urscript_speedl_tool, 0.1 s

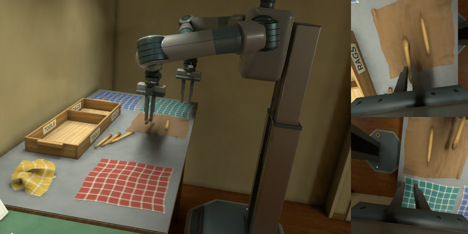R 108 506 1698, 0 100 0, -99 0 14, 29. L -73 542 1463, -1 100 -3, 98 0 -17, 12. Base. Camera 604, 3 34 94, 99 -10 0

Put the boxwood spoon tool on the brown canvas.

speedl(in_tool([0.000, 0.000, 0.000, 0.00, 0.00, 0.00]), a=5) # right
rq_move(197) # right
speedl(in_tool([0.165, 0.096, 0.040, 0.00, 0.07, -0.07]), a=5) # left
rq_move(255) # left
set_base([0.000, 0.000, 0.00])
